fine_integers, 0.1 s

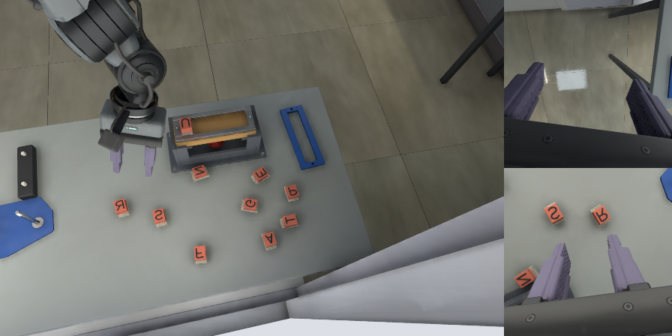R 257 -558 946, 24 -34 -91, -47 -86 20, 44. L 506 92 1130, 11 -13 -99, -49 -87 6, 94. Base. Camera 564 -507 1536, -33 22 -92, 45 89 5
25663,-55789,94599,27456,-6530,4611,4376,50571,9152,112962,29397,-7642,2127,9400,0,0,0

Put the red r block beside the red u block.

26064,-56782,94103,27061,-8784,4779,4376,50578,9156,112966,29397,-7643,2127,9400,-6,-5,0
